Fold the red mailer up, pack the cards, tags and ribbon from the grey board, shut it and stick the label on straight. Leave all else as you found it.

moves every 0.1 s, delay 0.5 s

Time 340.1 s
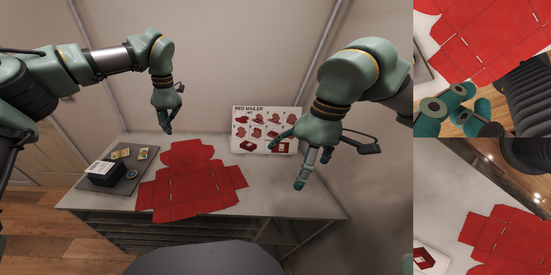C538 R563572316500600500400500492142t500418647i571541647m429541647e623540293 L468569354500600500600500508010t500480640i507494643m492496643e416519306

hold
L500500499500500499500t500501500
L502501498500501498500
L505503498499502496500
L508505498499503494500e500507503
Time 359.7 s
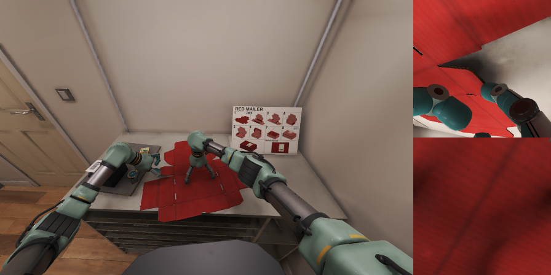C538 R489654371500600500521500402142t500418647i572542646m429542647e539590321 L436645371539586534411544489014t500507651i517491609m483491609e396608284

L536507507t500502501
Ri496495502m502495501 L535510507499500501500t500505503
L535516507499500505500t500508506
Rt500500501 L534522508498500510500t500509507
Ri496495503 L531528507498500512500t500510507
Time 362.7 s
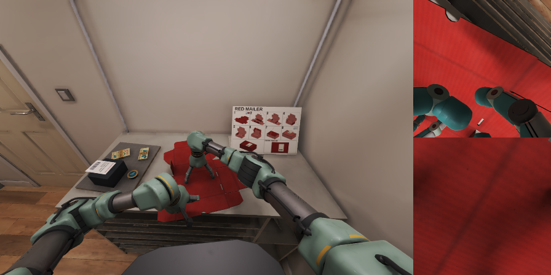C538 R488654370500600500522500402142t500417647i572541646m429541647e538589321 L477639319510594534466535413009t500500647i517491609m483491609e404607292

L500507508
Rm506493503 L499502510
Rt500504501i492493503m506493504 L499500510
L499499510
L499498509
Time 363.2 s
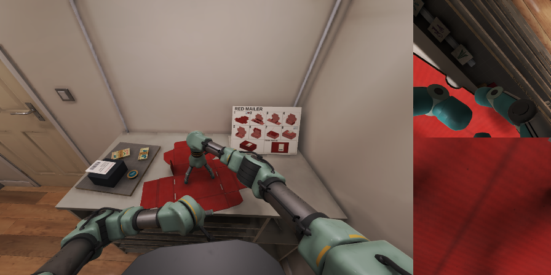C538 R488654370500600500522500402142t500417647i572541647m428541646e538589321 L489654312508594533477534409009t500500647i517491609m483491609e418618290

R502513498500500500500 L499496506t500499500
L498495505t500497499
hold
Ri492493504m507493503 Lt500495498
L499499503t500494497
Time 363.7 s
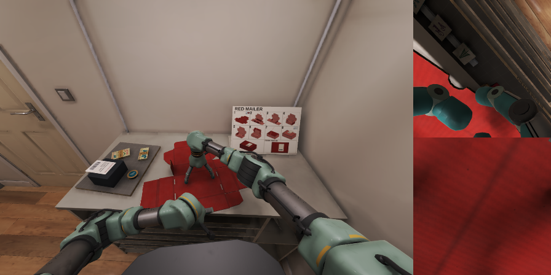C538 R488654370500600500522500402142t500417646i571541646m428541646e538589321 L489655315509594533477534409010t500502647i517491609m483491609e417619289

hold
Rt500505502 Lt500493496
L499499504t500492496
L499497505
Ri491492504 L500495507502500501500t500491496
Rm508493504 L500492507511500503500t500491495
L499489505521500505500t500489494
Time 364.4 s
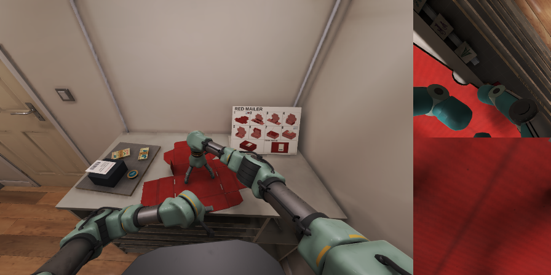C538 R488654371500600500522500402142t500418646i571541646m428541646e537589322 L489654315509594532477533409011t500503648i517491609m483491609e417618290

R502513497m508493504 L499486505524499505500
L498482506521499504500t500487493
Rm508495503 L497480510t500486492
Rt500506502 L496478514
Ri491495504m508497503 L495479519t500485491
Ri490496504m508498503 L493480524t500486491
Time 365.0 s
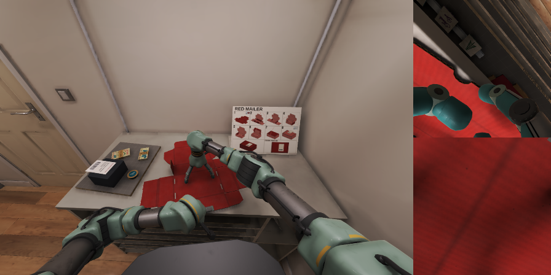C538 R488654371500600500522500402142t500417646i571540647m428540647e537589321 L489652316506590542475543413012t500504649i517491609m483491609e418618290

Ri490497504m508499503 L491485529
Rt500506502i490498503 L490489533
Ri490498503m508500502 L490496534t500495497
Rt500505502i490498503 L490500535t500497498
Rm508500502 L491503536495500499500t500498499
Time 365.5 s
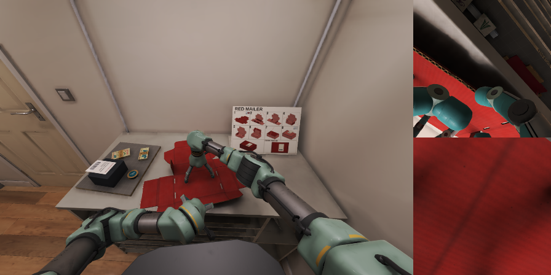C538 R488654371500600500522500402142t500418646i572538647m429538647e537589322 L488645319504584554475553419010t500499646i517491609m483491609e420618290

Ri489498503 L493504538490500498500t500501501
Rm508501503 L494508536482500496500t500503503
Rt500504502i489499504 L493511529478502495500t500505504
Ri489499504m508501503 L487503508481511497500t500507505
L480494485487522500500t500509506
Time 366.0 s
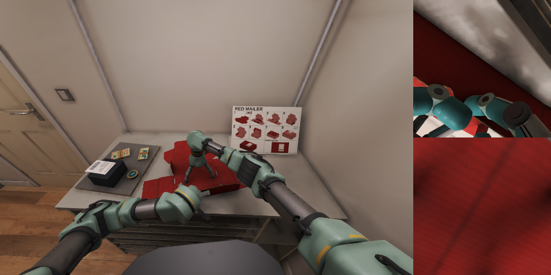C538 R488654371500600500522500402142t500419647i572539647m429539647e538589321 L485642330503584555475554420017t500488639i517491609m483491609e417613293

Rt500503501m508501502 L472489470492532502500t500510507
L468490465495538503500t500508505e457491481
Rm508501502 L465495466495540504500t500508505e458495476
Rt500502500i489499503m508502502 L464500467496541504500t500506503
L464504468496541505500
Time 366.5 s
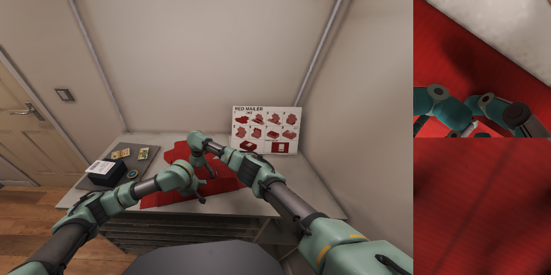C538 R488654371500600501522501402142t500419648i571541647m429540647e538589321 L481645340509594534472535411015t500491641i517491609m483491609e413607297

L463506469496541504500
L460507470496541504500t500499499
Rt500501501m509502502 L460506473496539504500t500497498
L470504481497529503500t500496498e479497479
L483502489e489499488
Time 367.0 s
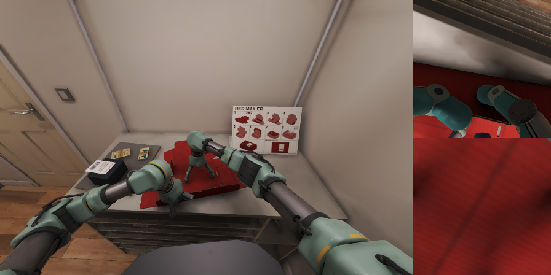C538 R488654371500600500522500402142t500419647i571541647m429540647e538589321 L469643326519596520430527434011t500503649i517491609m483491609e397603290

hold
Rt500501500
L501500500500501500500
Rm508502502
L501499500
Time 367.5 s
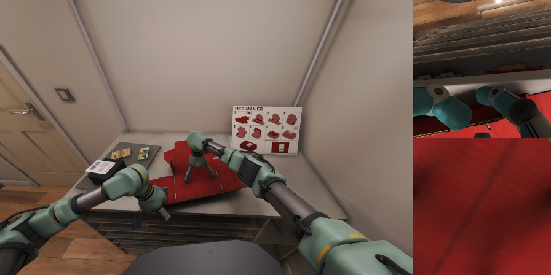C538 R489654371500600500522500402142t500419647i571541646m429540646e539589321 L455645316520598506405521475010t500501647i517491609m483491609e384601279

Rt500500501
Ri488499504
Rm508503503 L497496510
L491493523
Rt500500499 L490490535
L494488542
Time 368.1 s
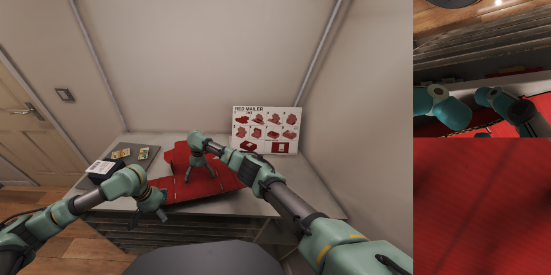C538 R488654371500600500522500402142t500419647i571541646m429541646e538589321 L454646315520598504404521479009t500500647i517491609m483491609e383601277

Rt500499499i489499503 L505490543
L515494542
Rm508503501 L526501537e534506528
L533507530
L539512519
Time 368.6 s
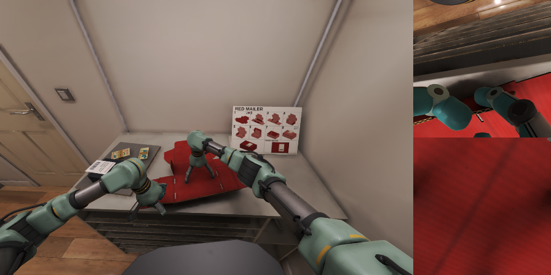C538 R488654371500600500522500402142t500419647i571541647m429541647e538589321 L451644322520598504405521479009t500500647i517491609m483491609e383599279

L543513508t500499499
Rm508502502 L543514495
Rt500500501 L540513484
L519508489i500499501
Rt500501501 L494502503i501499502
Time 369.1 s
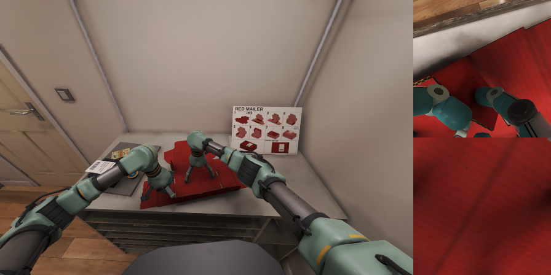C538 R488654371500600500522500402142t500418646i571541646m429541647e538589321 L458643337521598504405521479009t500501647i517491609m483491609e393599289

Rt500501500 L469496510t500498499i501498505e483496492
L451493507e471493484
Ri488500504 L442493496501500499500i501500505e459495472
L439495487502500495500i501501504e453497461
L437499487503500490500i501501504e452502451
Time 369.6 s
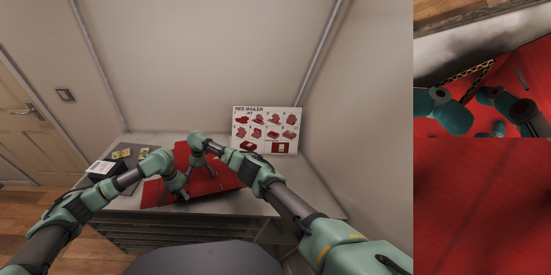C538 R488654371500600500522500402142t500418647i571541646m429541646e538589321 L471647336521598505405521479009t500501647i516492604m483491609e403602294

Rt500499500 L434502493503500486500t500500501i500502502e455504446
Rt500500501 L433507497503500486500i500501499
Rt500500501 L433510500503500488500
Rt500501500i489499503 L435514499i499500498
Rt500500499 L437516498t500500499
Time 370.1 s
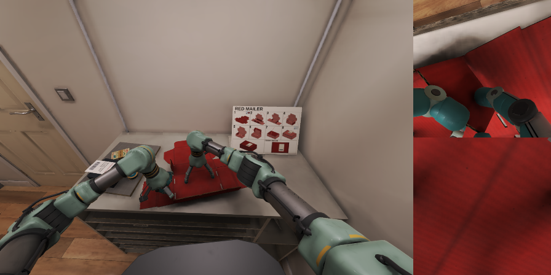C538 R488654370500600500522500402142t500419647i571541647m429542646e538589321 L453644336523597505405524479010t500500646i517489609m483491609e392600287

L452519498501500499500
Rt500499500 L471521499
L492518500
L504511501
Rm508501503 L511505502
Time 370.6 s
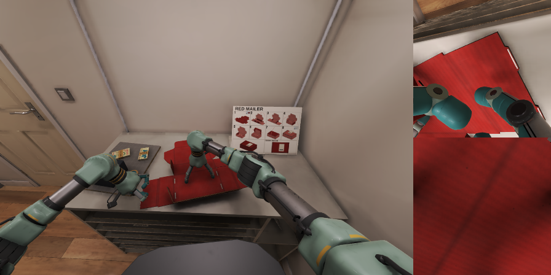C538 R489654371500600501522501402142t500419647i571541647m429541646e539589321 L428648335539592508410540480009t500500647i517490609m483491609e377601268

L514501502
L513499502t500501501
L508496502t500502502
L506496501
Rt500499499
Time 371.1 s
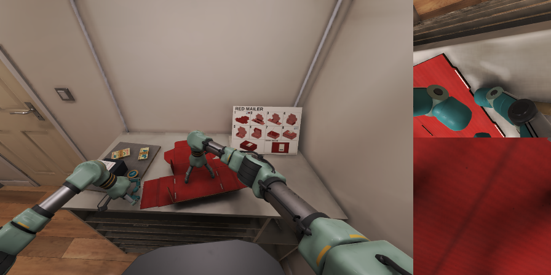C538 R489654371500600500522500402142t500418647i571541647m429541646e539589321 L419655335540591509411541480010t500499646i516490609m483491609e375602263

Rm508501502
Lt500498499
Lt500497499
Lt500497498
L505499501t500496498
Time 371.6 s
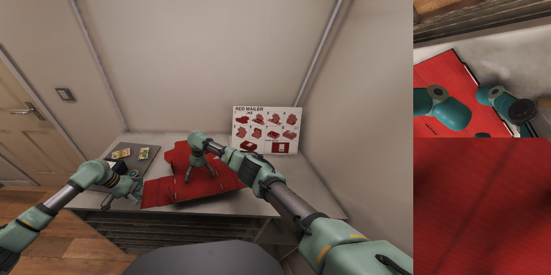C538 R489654371500600500522500402142t500418647i571541647m429541647e539589321 L421654336539592509410540481010t500502648i516490609m483491609e376602264

Rm508501502 L506497502
Rt500500501 L507495502500500497500t500496498
Rt500501501 L506492502502500490500t500495498e502506495
L505490502504500484500t500493497
L505487501504499482500t500491495
L507484502504500484500t500490495
L511482503
L515481504t500488494
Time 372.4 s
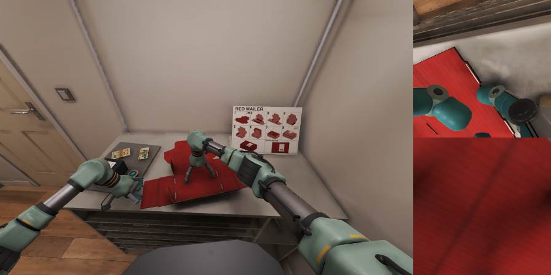C538 R489654371500600500522500402142t500417646i571541647m429541647e539589321 L422653336539592509410540481011t500503648i516490609m483491609e376602265

L519481505t500487493
L524482505t500486492
L527484506500500501500t500488492
Rt500501500 L524489505499500504500
L506495501498500508500t500497498
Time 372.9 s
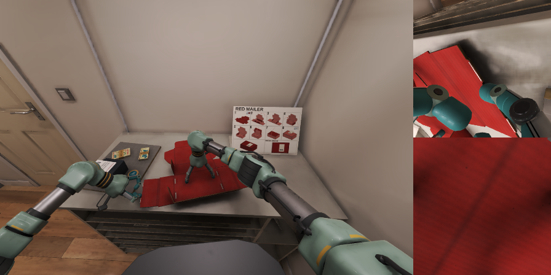C538 R489654371500600500522500402142t500418647i571541647m429541646e540589321 L422649336555583512419556482013t500506650i516490609m483491609e375603261

L487501496497500511500t500504504
L471504493497500513500t500508506
Rm508500503 L469509492497500513500t500510506
L476516494t500507504
Rm507499503 L486524496499500506500
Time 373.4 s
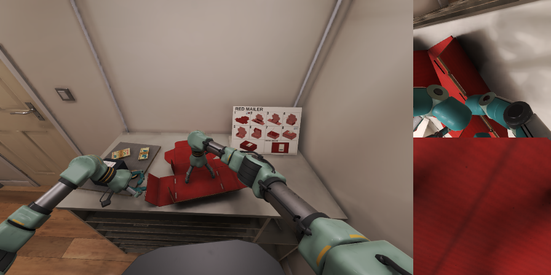C538 R489654371500600500522500402142t500418647i571541647m429541646e539589321 L428642338555583513419556483016t500490640i516490609m483491609e375601264

L494529498
Rt500501501 L499528499
Rt500502501i489498504m507499502 L501520500
hold
hold
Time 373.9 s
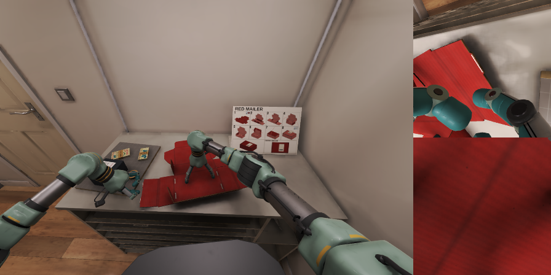C538 R489654371500600500522500402142t500418646i571542646m429542647e539589321 L420645336542590509412543481010t500499646i516490609m483491609e373597264

hold
hold
hold
hold
hold
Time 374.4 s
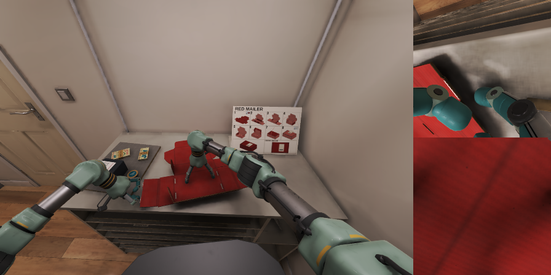C538 R489654371500600500522500402142t500418647i571541647m429542647e539589321 L418654335539591509411540481009t500500647i516490609m483491609e374601263

Rm507498502 L502499501
Ri490497503m507498503
Rt500503501
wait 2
L510499502499499500500
L519498504
Rm506497502 L526494511500500500500
L526488517501500502500e515505521
Rt500504502 L523478518503500503500
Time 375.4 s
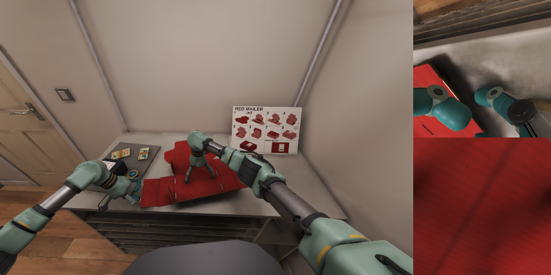C538 R489654371500600500522500402142t500418646i571541646m429542647e539589321 L419654335539591509411540481009t500500647i516490609m483491609e374602263

L521467515505500505500
L522460511506500506500
Rm506497503 L525458508506500506500
L529460507506499506500
L533463507505499507500t500498499
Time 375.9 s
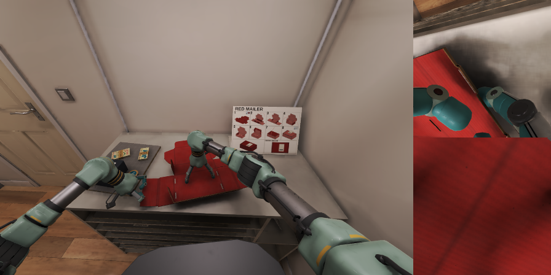C538 R489654371500600500522500402142t500418646i571541646m429541646e539589321 L426652339539592509410540480009t500500647i516490609m483491609e377602267

Ri490497504 L537467507504498512500
L540471507502498518500t500497498
L544476508499497525500t500495497i501501499
Rt500503501i490496504 L546480509495495531500t500493496
L547483509493494536500
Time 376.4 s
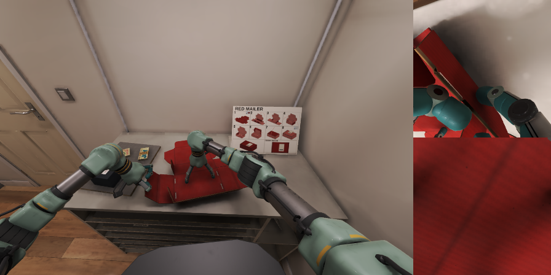C538 R489654371500600500522500402142t500418647i571541646m429541647e539589321 L435638343531594517408534483010t500502648i516490609m483491609e379598275

Ri490496503 L542484509493494536500t500492496i502502500
L519479504t500491496i502503500
L492472498499499511500t500491496i502503501e507468511
Rm506496503 L466469492502501492500t500492496e460494479
Rt500502501 L453472489504504480500i500499501
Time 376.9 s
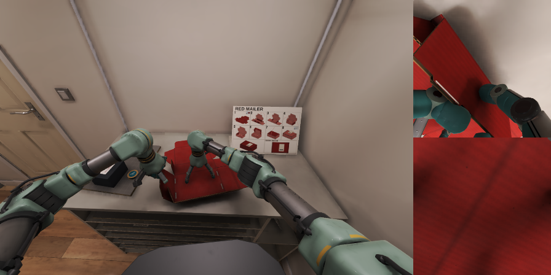C538 R489654371500600500522500402142t500418647i571541647m429541647e539589321 L450627346502599517403506479012t500505649i515489608m483491609e390587294

L459481491504503480500t500498499i499499500
L475489495t500502501
L491495499502501495500t500505502
Rm506497502 Lt500505503
hold
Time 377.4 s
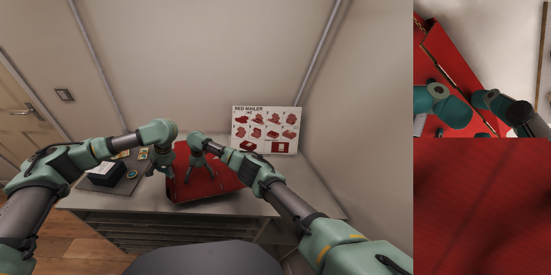C538 R488654370500600500522500402142t500418647i570541646m429541647e538589321 L448617346485598513404489476013t500495644i518492608m483491609e396570304

Ri490497504
Lt500505502i501499504m499499504
Lt500524507i508495521m492495521
Rm506497503 Lt500552507i529483537m471483536
Lt500570500i543475534m457475534
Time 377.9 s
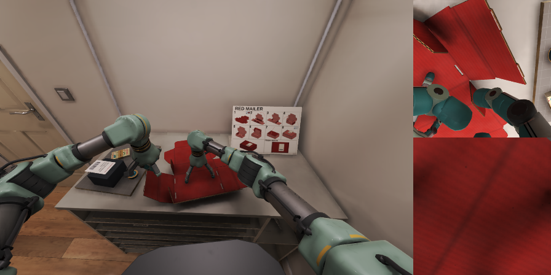C538 R489654370500600500522500402142t500417647i571541646m429541647e539589321 L443614345496599517402500478010t500499646i517491608m483491609e388573298

Li546473518m454473518
Rt500502500 Lt500532493
Lt500515494i515491498m485492498
Li505497499
Rm506498502
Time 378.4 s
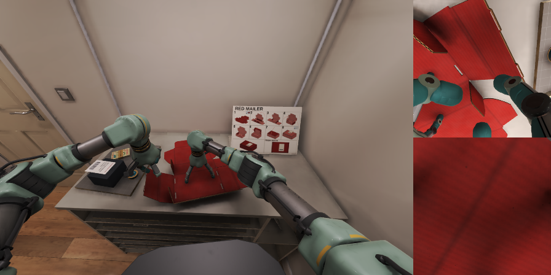C538 R489654370500600500522500402142t500418647i571541647m429541647e539589321 L443614345496598517402500478055t500534655i532482637m469482637e388573298

R501502496t500502501 Lt500492500i493504500m507504500
R501481496 Lt500485500i490506500m511506500
R503460496500502500500i491497503m506498502 Lt500487500i490506500
R507441496500505500500t500502501 Lt500492499i491505499m509505499
R517439492499512501500t500499500i505502498m497501499 L508499498499500500500t500496500i491505500m510505500
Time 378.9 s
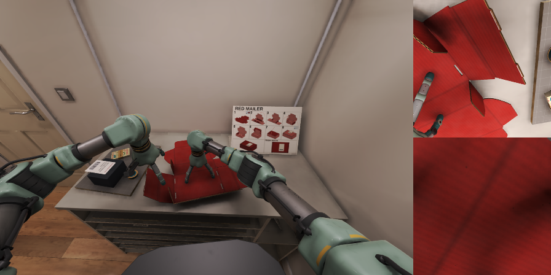C538 R489654370500600500522500402142t500417646i571541647m429541647e538589321 L443614345496598517402500478142t500581647i571459647m429460647e388573298

R530452485498522502500i508503497m495502498 L520501500497500499500t500496500i490505500m510506500
R541467480496531503500i508503497e554483506 L532504504496500499500t500495500i490506500m511506500
R548479478495536503500 L539505507495501499500t500494500i492505500m504502500
R551485477494538503500 L542506508495501499500t500493500i496502500m504502500
R551488475494539503500 L542506508494501499500t500492500i497501500m502501500e538505522
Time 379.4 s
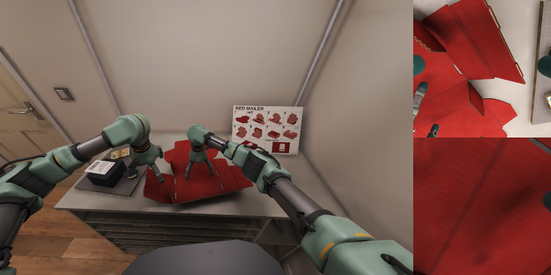C538 R490643368500600499519499402137t500419647i562538650m434539649e542585321 L443615344496599517402500478117t500566646i558467647m442467647e389573296

R550488474494540503500 L541506507494500499500t500499501i494504500m507504500e540506521
R550488474495540503500m499500500 L540506507494500499500t500487499i477513496m523514496
R548489473494539503500 L540507507495500499500t500498500i500501500m500501500
R546491470494539503500 L539508507495500498500i505497500m495497500
R541495465494539503500 L537513506496500498500
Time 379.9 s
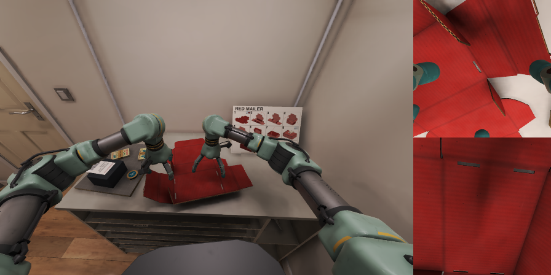C538 R505632361495600496476495403142t500418647i570541647m430541647e563579324 L455617346498599511402500479095t500558647i547473647m452472647e397573303

R535500459495539503500 L533519506497500499500
R530505453495539503500 L528526504498500499500
R526508449495539503500 L523531503
R520508455495533503500 L516528502
R512504470 L509518501e515519498
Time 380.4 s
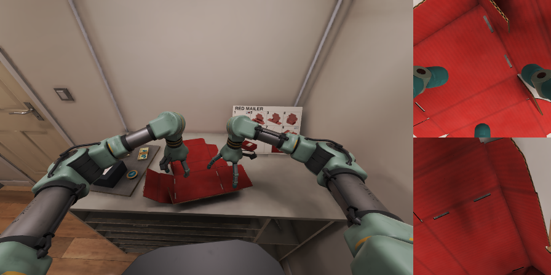C538 R524627351488599493430486430142t500418647i570541647m429541647e588575318 L471620350499600502402500479082t500552647i542476647m458476646e412574310

R504501485498510501500
hold
L499500499500500500500
hold
Rt500501500m501500500
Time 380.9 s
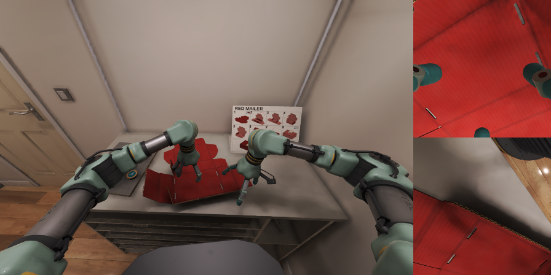C538 R535630334480598496406480474142t500418647i570541647m429541647e608574306 L481631352500600499402500479088t500553647i545474646m455474646e423581312

Rt500512505i493497504m508496504
Rt500545510i477489509m523487509
Rt500576504i456478510m542475510
Rt500595484i454478507m543474507
Rt500574475i460480501m538477501
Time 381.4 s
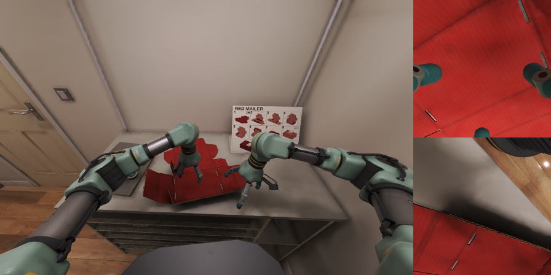C538 R536630332479598495405479479142t500418647i570541647m429541647e611574304 L482632352500600500402500479088t500553647i545474646m455474646e424583312

Rt500541479
Ri491495499m508495499
Rt500501499i495496496m504498497
Rt500492505i496495486m505498485
Rt500477512i495493466m504498466
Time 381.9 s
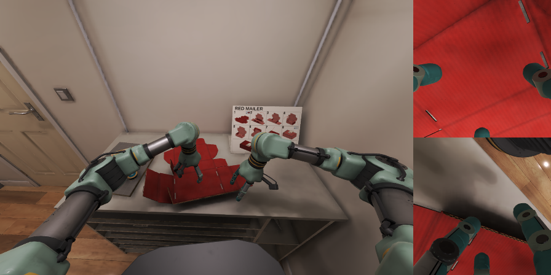C538 R536630332479598495405479479037t500504649i531522658m468518658e611574304 L482632352500600500402500479088t500553647i545474646m455474646e424583312

Rt500474512i505499458m500501458
Rt500482507i508502468m494504467
Rt500486507i503504478m496505480
Rt500490504i502503492m497503495
Rt500495502i502502497m498501498
